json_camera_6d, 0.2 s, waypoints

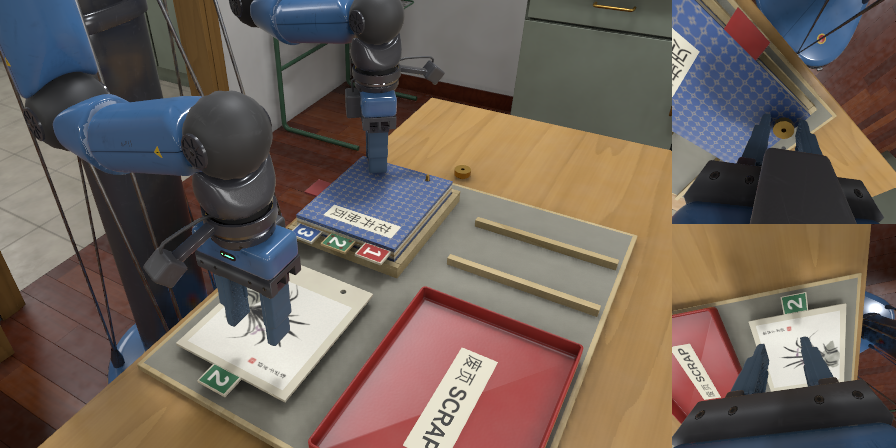R -84 103 650, 4 80 60, -84 -30 45, 45. L 64 -106 963, 4 80 60, -4 -60 80, 37. Base. Camera 558, -4 -80 -60
{"right": {"position": [-0.084, 0.103, 0.650], "rotation": [-0.535, 0.522, -0.664, -0.844, -0.297, 0.446], "gripper": 0.045}, "left": {"position": [0.064, -0.106, 0.963], "rotation": [-0.998, 0.055, -0.010, -0.040, -0.595, 0.802], "gripper": 0.037}, "base": [0.000, 0.000, 0.000]}

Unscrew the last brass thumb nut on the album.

{"right": {"position": [-0.084, 0.103, 0.650], "rotation": [-0.535, 0.522, -0.664, -0.844, -0.297, 0.446], "gripper": 0.045}, "left": {"position": [0.064, -0.106, 0.963], "rotation": [-0.998, 0.057, -0.013, -0.044, -0.595, 0.803], "gripper": 0.019}, "base": [0.000, 0.000, 0.000]}
